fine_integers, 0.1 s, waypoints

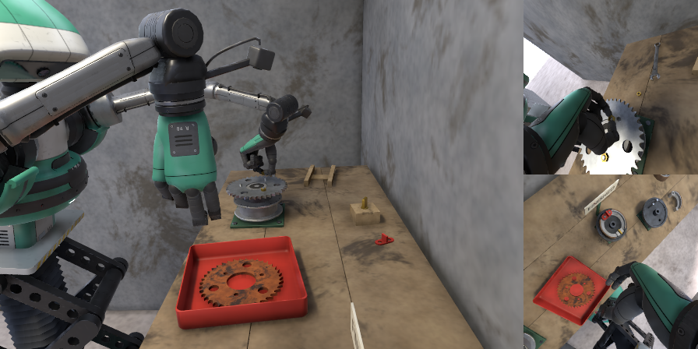R 449 -311 1059, 0 65 -76, -1 -76 -65, 39, tips 16 19 124, 24 74 125, 6 73 125, -10 40 66, -22 39 60. L 562 136 928, 1 1 -100, 61 -79 -1, 2, tips 18 -34 106, 18 -58 108, 7 -45 64, -10 -41 58, -22 -41 52. Base. Camera 496 -802 1249, 6 95 -32, 99 -9 -7
44922,-31093,105899,-24394,132,37,3907,1560,1947,12403,2397,7361,12524,623,7345,12513,-1009,4038,6580,-2152,3904,5963,56191,13625,92769,-29621,-10087,-155,241,1797,-3379,10607,1838,-5776,10776,676,-4465,6430,-1037,-4131,5791,-2165,-4063,5247,0,0,0

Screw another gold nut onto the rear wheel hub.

44918,-31058,105893,-24419,-58,100,3897,1549,1918,12407,2399,7348,12523,625,7337,12515,-1012,4022,6516,-2065,3916,5938,56193,13658,92604,-29540,-10569,-85,0,1812,-3651,10473,1950,-5488,10592,674,-4468,6423,-960,-4058,5841,-2128,-4063,5231,-35,-15,1
